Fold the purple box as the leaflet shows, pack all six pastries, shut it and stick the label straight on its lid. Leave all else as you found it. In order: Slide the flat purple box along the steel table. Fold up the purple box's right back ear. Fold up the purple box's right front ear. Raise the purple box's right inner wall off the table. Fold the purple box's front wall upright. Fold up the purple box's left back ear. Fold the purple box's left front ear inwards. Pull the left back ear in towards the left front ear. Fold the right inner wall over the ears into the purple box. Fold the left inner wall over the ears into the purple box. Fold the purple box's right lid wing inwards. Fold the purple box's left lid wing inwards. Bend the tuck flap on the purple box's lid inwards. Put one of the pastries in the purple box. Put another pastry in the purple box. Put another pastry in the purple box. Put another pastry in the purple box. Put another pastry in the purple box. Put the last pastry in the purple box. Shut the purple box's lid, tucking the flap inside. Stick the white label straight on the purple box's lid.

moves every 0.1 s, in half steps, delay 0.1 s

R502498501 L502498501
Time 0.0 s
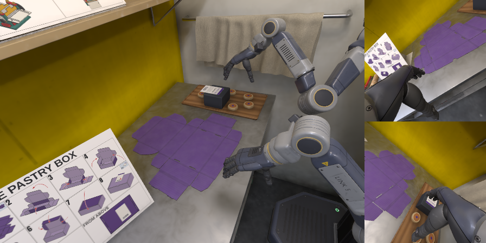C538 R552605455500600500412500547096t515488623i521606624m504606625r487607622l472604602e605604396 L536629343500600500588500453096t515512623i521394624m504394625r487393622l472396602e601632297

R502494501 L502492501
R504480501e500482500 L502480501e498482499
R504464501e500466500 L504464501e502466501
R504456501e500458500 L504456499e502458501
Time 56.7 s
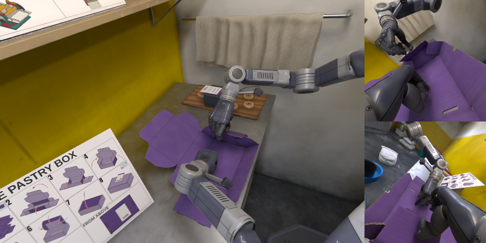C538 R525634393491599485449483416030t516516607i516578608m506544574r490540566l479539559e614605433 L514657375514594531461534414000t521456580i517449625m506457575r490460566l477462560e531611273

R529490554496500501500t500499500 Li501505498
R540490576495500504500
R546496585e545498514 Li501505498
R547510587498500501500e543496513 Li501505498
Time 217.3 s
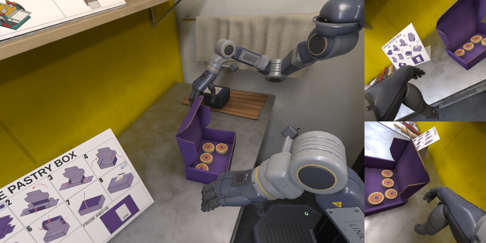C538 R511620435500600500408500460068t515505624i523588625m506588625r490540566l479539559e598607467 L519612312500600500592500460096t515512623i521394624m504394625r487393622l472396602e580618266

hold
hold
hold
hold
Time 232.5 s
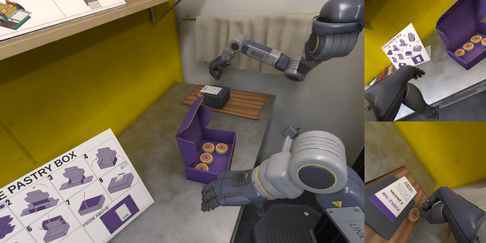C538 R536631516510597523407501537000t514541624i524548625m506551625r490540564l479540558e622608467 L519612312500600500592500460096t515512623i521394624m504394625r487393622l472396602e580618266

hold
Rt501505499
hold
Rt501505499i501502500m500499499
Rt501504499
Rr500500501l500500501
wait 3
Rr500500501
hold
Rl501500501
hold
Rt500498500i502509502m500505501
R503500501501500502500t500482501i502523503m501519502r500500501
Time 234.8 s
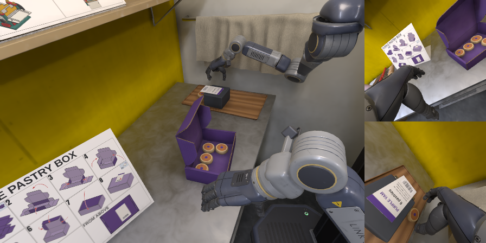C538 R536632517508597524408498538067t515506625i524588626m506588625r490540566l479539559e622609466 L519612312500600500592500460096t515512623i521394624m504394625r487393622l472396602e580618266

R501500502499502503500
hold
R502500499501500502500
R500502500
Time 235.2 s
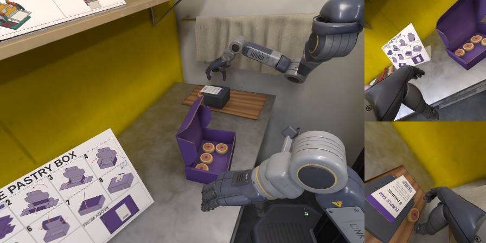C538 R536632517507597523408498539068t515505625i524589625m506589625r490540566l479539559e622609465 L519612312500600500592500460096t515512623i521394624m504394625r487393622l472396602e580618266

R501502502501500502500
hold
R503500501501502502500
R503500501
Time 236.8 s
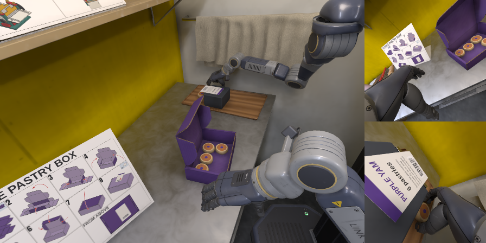C538 R536654526505597524408495540060t515509625i524584625m506584625r490540566l479539559e622614461 L519612312500600500592500460096t515512623i521394624m504394625r487393622l472396602e580618266

Rt499504500i500495500m500495500
Rt500504500i500495500m500495500
R502500499t500504500i500495500m500495500
Rt500499500i500495500m500499500
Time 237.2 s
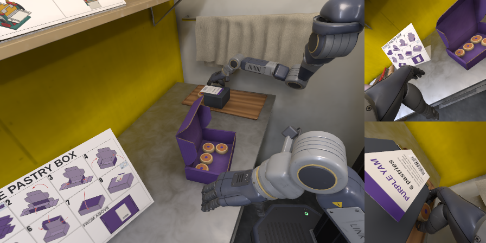C538 R536655526505597524408495540051t515512625i524578625m506578625r490540566l479539559e621614460 L519612312500600500592500460096t515512623i521394624m504394625r487393622l472396602e580618266

Rt500502500i500499500
Rt501507499i500499499m500498499r500500499l500501499
Rr500500497l500500498
R502500499i500498500m500497500l501500497
Ri499496500r500500497l501500497
Rm500496500r500500497
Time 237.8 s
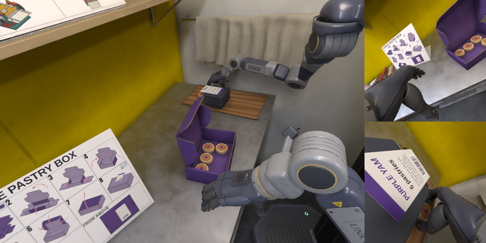C538 R537656526506597524408495540049t515513624i524577625m506577625r490540564l479539558e621614460 L519612312500600500592500460096t515512623i521394624m504394625r487393622l472396602e580618266

Rt500506500l500501498
R502492499
R502478499i500497500r499501498l500501499
R500458496
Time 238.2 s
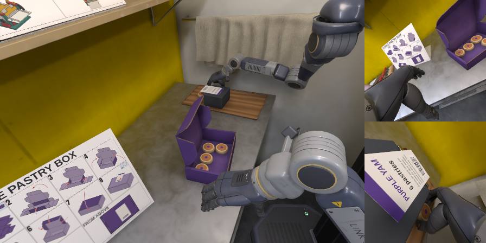C538 R536655526506597524408495540047t515514624i523576625m506576625r491540561l479540555e621614460 L519612312500600500592500460096t515512623i521394624m504394625r487393622l472396602e580618266

R500438488
R498420478
R500408469e505478520
R505412453497498499500e509480518
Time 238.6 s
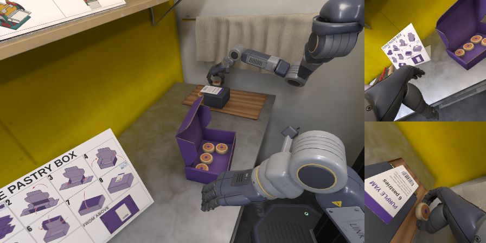C538 R536640522505597525408495540046t515515624i524575625m506576625r490541559l479540554e622612463 L519612312500600500592500460096t515512623i521394624m504394625r487393622l472396602e580618266

R509436429495490499500t500506499i500496499m500496499r500501499l500500499e512494504
R511462409492484498500e515508491
R511484398491480496500e516516481
R513498392491476496500e508528467
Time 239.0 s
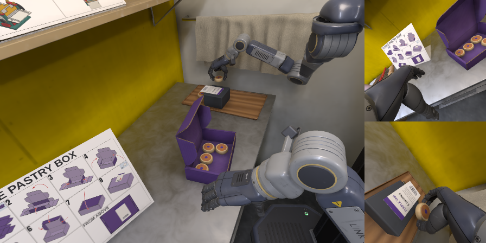C538 R537628506504598521405497532044t515515624i524574625m506575625r490542559l478540553e625611463 L519612312500600500592500460096t515512623i521394624m504394625r487393622l472396602e580618266

R513502392491476496500e490546448
R513502392491478496500e473556435
R513504392491478496500e472550438
R513504392491476496500
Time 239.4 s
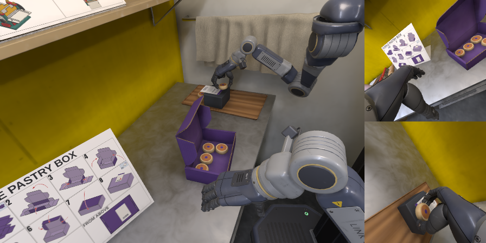C538 R540628482504599516401501515044t515516624i524574625m506575625r490542559l478540553e624620453 L519612312500600500592500460096t515512623i521394624m504394625r487393622l472396602e580618266

R514502391490476494500
R514502391490476494500
R514502394489478497500
R514502394489478497500
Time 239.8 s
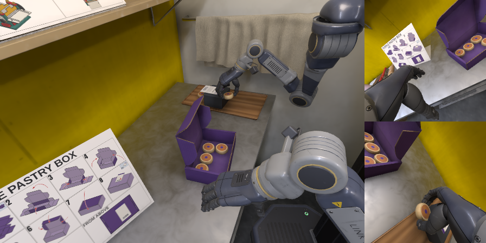C538 R543629458504599510400505497043t515516624i524574625m506574625r490542559l478540553e622626443 L519612312500600500592500460096t515512623i521394624m504394625r487393622l472396602e580618266

R513502392491476496500e497512467
R511502393491476496500
R507502395491478496500
R500504395493478497500
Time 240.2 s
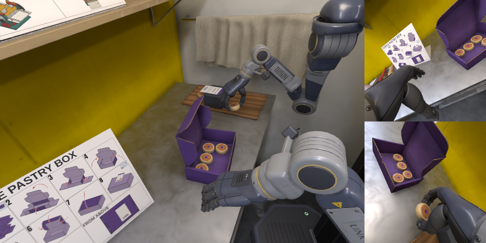C538 R545629435506600504402506479043t515516624i524574625m506574625r490542559l478540553e621630433 L519612312500600500592500460096t515512623i521394624m504394625r487393622l472396602e580618266

R487504396496478498500
R476506398497480499500
R468508400497480499500e462490534
R461506404498478501500e445484549
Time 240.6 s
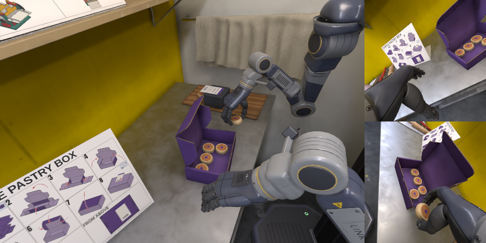C538 R541631411507600503407507464043t515516624i524574625m506574625r490542559l478540553e616631431 L519612312500600500592500460096t515512623i521394624m504394625r487393622l472396602e580618266

R451506410498476504500e432482546
R439510418495472508500e428480536
R433516426493470509500e434480526
R441532444493476509500e460490507
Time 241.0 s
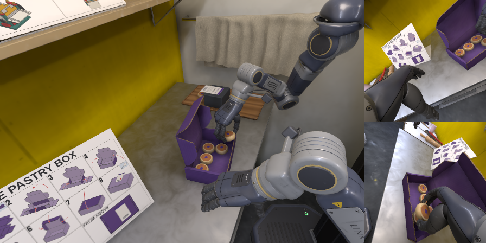C538 R529633392504600502416504446043t515516624i524574625m506574625r490542559l478540553e601627441 L519612312500600500592500460096t515512623i521394624m504394625r487393622l472396602e580618266

R464556470494486506500
R485568490498494504500
R497560499
R501548502
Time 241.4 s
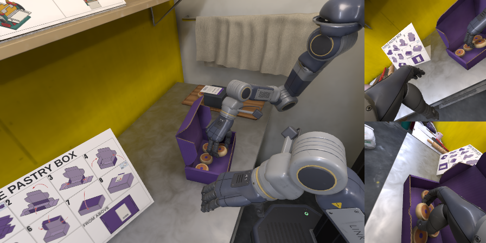C538 R522646385501600500422501437043t515516624i524574625m506574625r490542559l478540553e599627439 L519612312500600500592500460096t515512623i521394624m504394625r487393622l472396602e580618266

R501544502
R501534502t501503500i500499500m500498500
R501518502t500501500i500499500m500499500
R501506502t500499500i500501500m500501500
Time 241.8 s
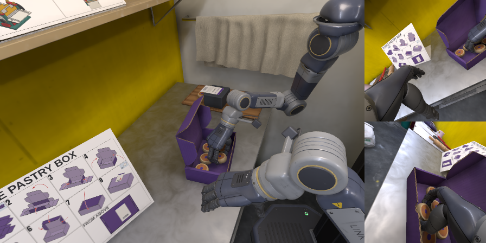C538 R522654385500600500422500438044t515516624i524574625m506574625r490542559l478540553e606630434 L519612311500600500592500460096t515512623i521394624m504394625r487393622l472396602e580618266

Rt500497500i500503500m500503500
Rt500496500i500505500m500504500
Rt500493500i500509500m500509500r500500502l500500501
Ri500508500m500508500r500498503l501498503
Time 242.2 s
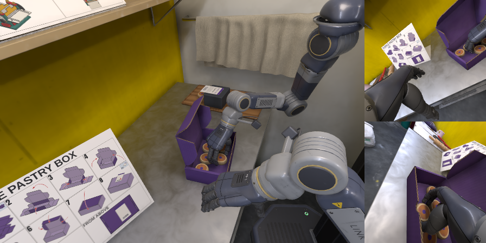C538 R521655386500600500422500438050t515513624i524578625m506578625r490542559l478540553e606630433 L519612312500600500592500460096t515512623i521394624m504394625r487393622l472396602e580618266

Ri500506500r500498504
Rt500499500m500503500r500498503l501498503
R502500503r500500502l500500502
Rr500500502l500500502
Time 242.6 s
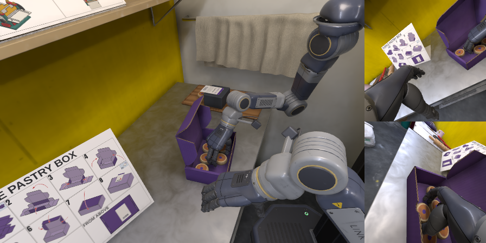C538 R521655386500600500422500438062t515508624i524585625m506585625r490539563l479538557e606630433 L519612311500600500592500460096t515512623i521394624m504394625r487393622l472396602e580618266

R504500502r500500502
Rr500500502l500500501
Rl500501501
Rr500501501
hold
Rl501500501
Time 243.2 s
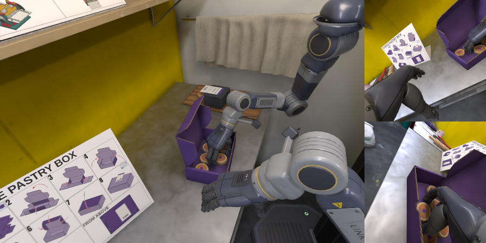C538 R522655386500600500422500438062t515508624i524585625m507586625r490540566l478539559e607631433 L519612312500600500592500460096t515512623i521394624m504394625r487393622l472396602e580618266

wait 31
R503494501
R503488501
R503470501
R503448501t500497500i500504500m500503500
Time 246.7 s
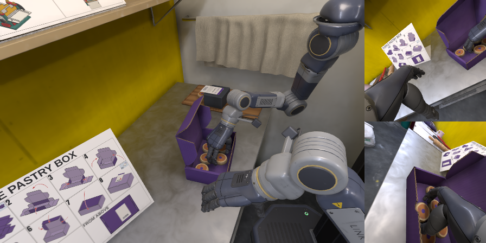C538 R522653386500600500422501438062t515508624i524585625m506586625r490540566l479539560e606630433 L519612311500600500592500460096t515512623i521394624m504394625r487393622l472396602e580618266

R504424502e450476544
R510410508500502500500
R535426531502508496500
R561454555503516493500
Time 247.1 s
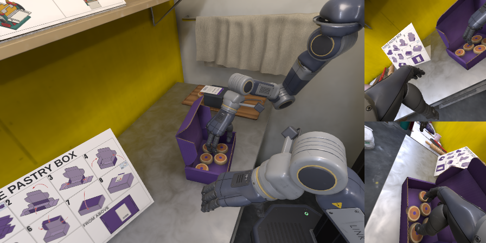C538 R523636388500600501421501439068t515506624i524589625m507588625r490540566l479539560e597626441 L519612312500600500592500460096t515512623i521394624m504394625r487393622l472396602e580618266

R572476574503520493500
R569488584505520492500
R556494594503522493500e567514472
R543496600502522496500e558508472
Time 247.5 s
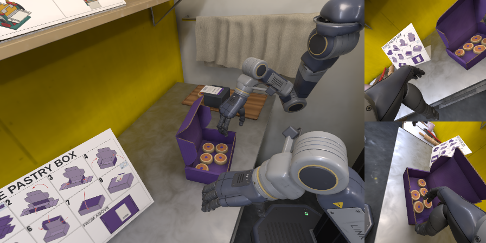C538 R536631402505600503414505450068t515505624i524589625m507588625r490540566l479539560e608629438 L519612312500600500592500460096t515512623i521394624m504394625r487393622l472396602e580618266

R533494606501522497500e542504484
R525494608501520497500e526496508
R509494609501520495500e511484545
R495494608502520492500e497472569
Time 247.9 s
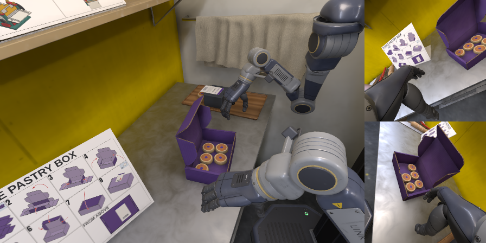C538 R544630428508600502406508466068t515505624i524589625m507588625r490540566l479539560e618630435 L519612311500600500592500460096t515512623i521394624m504394625r487393622l472396602e580618266

R481494609503518489500e487464580
R475494606503518489500e481458577
R474492604503518489500
R475492606503518489500
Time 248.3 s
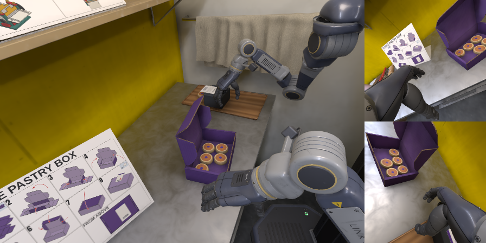C538 R540628452516599502403516480068t515505624i524589625m507588625r490540566l479539560e616622451 L519612312500600500592500460096t515512623i521394624m504394625r487393622l472396602e580618266

R475492606503518489500
R475492606504518491500
R474492604502518492500e473450549
R474494604503518489500e469446546
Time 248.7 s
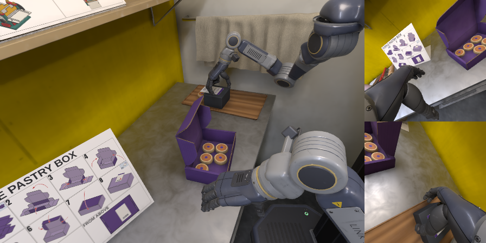C538 R534626475525597500403524494068t515505624i524589625m507588625r490540566l479539560e610613463 L519612312500600500592500460096t515512623i521394624m504394625r487393622l472396602e580618266

R468496603503516489500e457442542
R461500598502516487500e447438536
R451506590502514485500
R446512581501510483500
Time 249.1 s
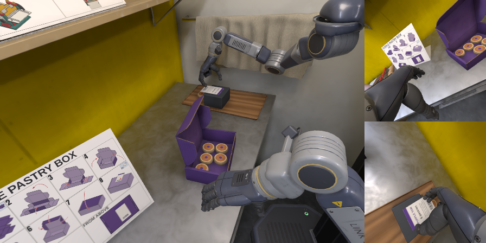C538 R526626498534594496406534506068t515505624i524589625m507588625r490540566l479539560e601599473 L519612312500600500592500460096t515512623i521394624m504394625r487393622l472396602e580618266

R449514567501506483500
R456514554502506487500
R471508534502504492500
R491502512
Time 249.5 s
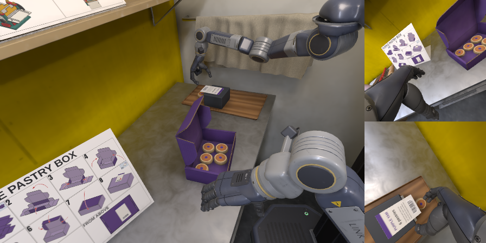C538 R515628512544589493411545511068t515505624i524589625m507588625r490540566l479539560e582584475 L519612312500600500592500460096t515512623i521394624m504394625r487393622l472396602e580618266

R501500502
hold
hold
hold
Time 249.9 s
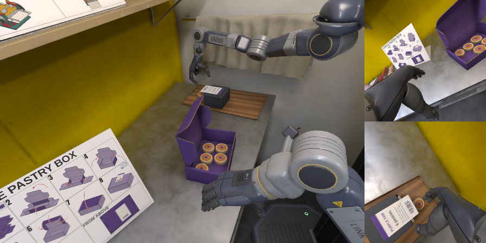C538 R515629513545589494412545511068t515505624i524589625m507588625r490540566l479539560e579581474 L519612312500600500592500460096t515512623i521394624m504394625r487393622l472396602e580618266

hold
hold
hold
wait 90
R502502499502486499500
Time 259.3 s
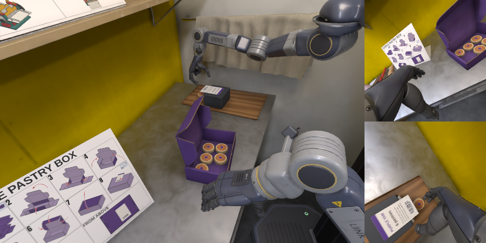C538 R515629513545589494412545511068t515505624i524589625m507588625r490540566l479539560e579581474 L519612312500600500592500460096t515512623i521394624m504394625r487393622l472396602e580618266

R502506499505470497500t500491500i500508500m500509500
R500506500508464498500t501483499i500516500m500517500
R500508500506466499500t501485499i500515499m500516500
R502508499506466499500t500490499m500510500
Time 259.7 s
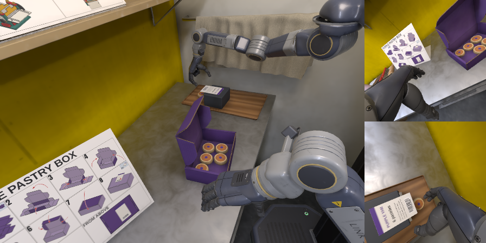C538 R515630514546589503411546500077t515501624i524593625m507593625r490540566l479539560e578581474 L519612312500600500592500460096t515512623i521394624m504394625r487393622l472396602e580618266

R502506499506464499500
R503506501506464499500t500499500i500503499
R503506501505466497500
R503506501505466497500
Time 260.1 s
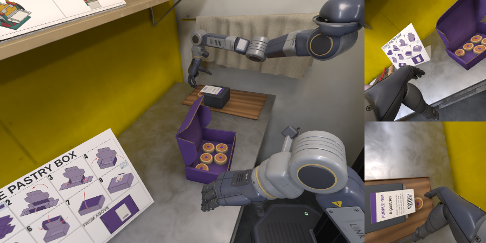C538 R514632515544587522416548475096t515488623i524601626m507606626r490540566l479539560e578582473 L519612312500600500592500460096t515512623i521394624m504394625r487393622l472396602e580618266

R502506499506466499500i500503499
R502510499506466499500
R503514501506468499500
R503528501503478498500
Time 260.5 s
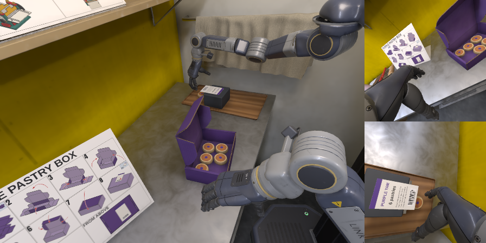C538 R514634516539585535425551459096t515488623i524604625m507606626r490540566l479539560e578583473 L519612312500600500592500460096t515512623i521394624m504394625r487393622l472396602e580618266

R504542500502488499500e500510496
R502548499
R502544499
R503530498
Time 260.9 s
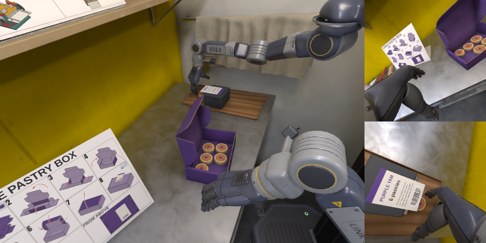C538 R514641516534584542432553449096t515488623i524606624m507606626r490540566l479539560e578586472 L519612312500600500592500460096t515512623i521394624m504394625r487393622l472396602e580618266

R507516500
R513506506
R517500513
R517498518
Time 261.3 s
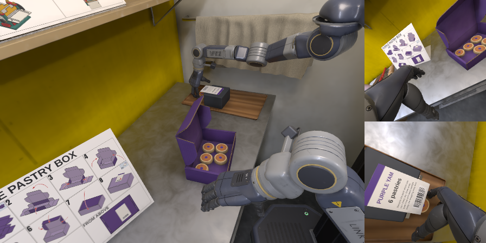C538 R515648517534584542432553449096t515488623i524606624m507606626r490540566l479539560e578587471 L519612312500600500592500460096t515512623i521394624m504394625r487393622l472396602e580618266

R516498519
R516498519
R517498520
R518498519
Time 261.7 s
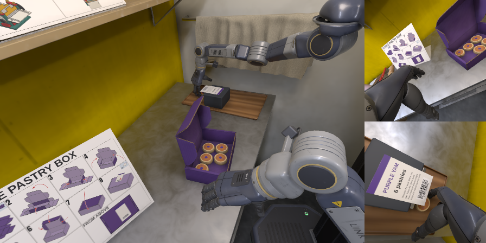C538 R518648521534584542432553449096t515488623i524606624m507606626r490540566l479539560e579587472 L519612312500600500592500460096t515512623i521394624m504394625r487393622l472396602e580618266

R518496519
R517496520
R516498519
R510498508
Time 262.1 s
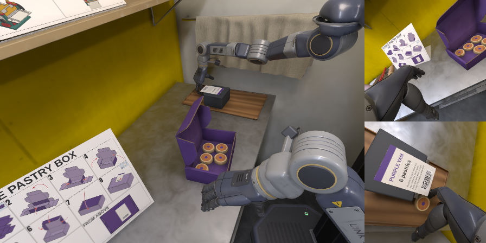C538 R522648527534584542432553450096t515488623i524606624m507606626r490540566l479539560e579585473 L519612312500600500592500460096t515512623i521394624m504394625r487393622l472396602e580618266

hold
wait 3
R502498496
hold
R502496496
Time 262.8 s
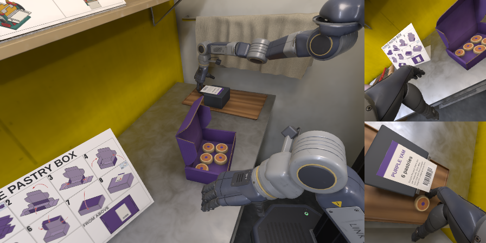C538 R523648528534584542432553450096t515488623i524606624m507606626r490540566l479539560e579584473 L519612312500600500592500460096t515512623i521394624m504394625r487393622l472396602e580618266

hold
hold
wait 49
R501498497t500501500i500499500m500499499
R499498494500508504500t500509501i500491501m500491499
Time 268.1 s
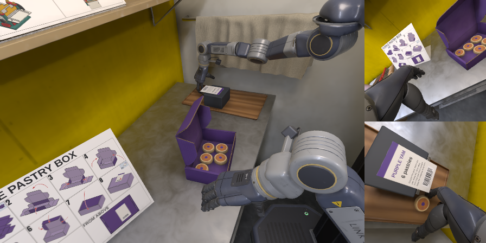C538 R523648528534584542432553450096t515488623i524606624m507606626r490540566l479539560e579585473 L519612312500600500592500460096t515512623i521394624m504394625r487393622l472396602e580618266

R498496492498518508500t500511501i500487501m500488500
R499498491496522509500t500515501m500487500
R499498491496522509500t500506500i500492499m500494500
R500498493497524514500t500506500i500496500m500495500
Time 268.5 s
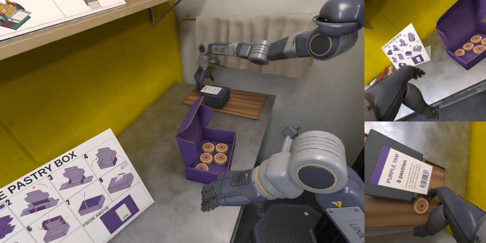C538 R522648526534586537424549457080t515499624i524593626m507595625r490540566l479539560e581587473 L519612312500600500592500460096t515512623i521394624m504394625r487393622l472396602e580618266

R500500496498528515500t500504500i500499500
R502504499496530516500t500508500i500498500m500496500r500500498l500500498
R502504499495528519500t500502500i500499500m500499500r500499500l500500499e532522502
R503504498498528520500t500499500m500499500r500500501l500500501
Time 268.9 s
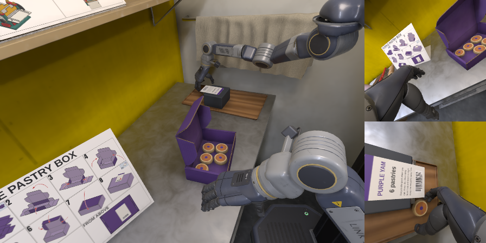C538 R522648526531591528412539472068t515506624i524590626m507590625r490540566l479539559e587591474 L519612312500600500592500460096t515512623i521394624m504394625r487393622l472396602e580618266

R503506498498528520500r500500501l500500501
R502506499497528523500
R502508499498530524500
R503508498500530523500
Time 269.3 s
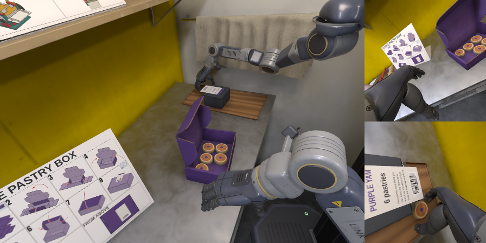C538 R521650525522596520403523492068t515506624i524589625m507589625r490540566l479539560e595598473 L519612312500600500592500460096t515512623i521394624m504394625r487393622l472396602e580618266

R503508498501528525500
R503508498501528525500
R503510498500526523500t500503500i500497500m500497500
R503512498499516514500t500505500i500498500m500498500r500500499l500500499
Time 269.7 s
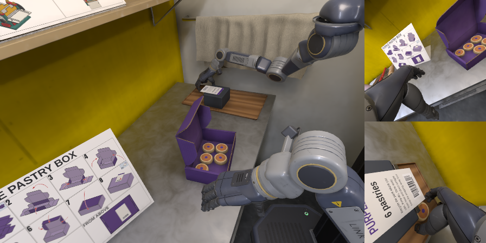C538 R521653525507598516401505515068t515506624i524589625m507589625r490540566l479539560e603608467 L519612312500600500592500460096t515512623i521394624m504394625r487393622l472396602e580618266

R502514499t500502500i500497500m500497500r499500500l501500500
R502508499t500504500m500498500r500500499
R501502497500500500500t500499500i500499500m500499500r500500501l500500501
hold
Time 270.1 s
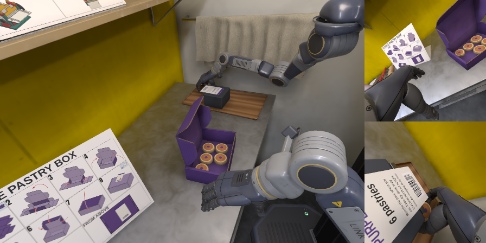C538 R521655525502599515402499522062t515509624i524586625m506586625r490540566l479539559e605611464 L519612312500600500592500460096t515512623i521394624m504394625r487393622l472396602e580618266

Rt500503500i500496500m500496500
Rt500505500i500495500m500495500
Rm500495500
Rt500504500i500495500m500495500
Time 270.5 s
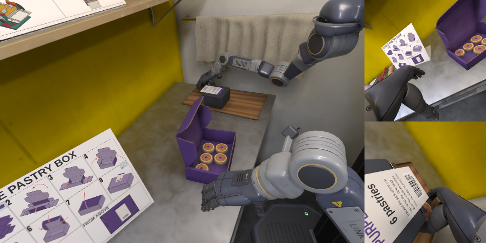C538 R521655525502599515402499522055t515512624i524582625m506582625r490540566l478539560e605611464 L519612312500600500592500460096t515512623i521394624m504394625r487393622l472396602e580618266

Rt500504500i500495500m500495500
Rt500499500i500495500m500499500
Ri500495500m500501500
Rt500504500i500499500m500498500r500500499l501500499
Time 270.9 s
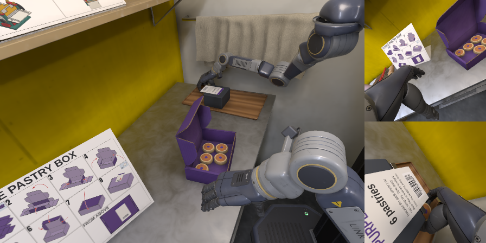C538 R521655525502599515402499522051t515512625i524577626m506579625r490540566l478539560e605611464 L519612312500600500592500460096t515512623i521394624m504394625r487393622l472396602e580618266

Rt500508499m500497499r500500497l501500497
hold
Ri500497499m500497499r500500497
R502498499m500496500r500500497l500500497
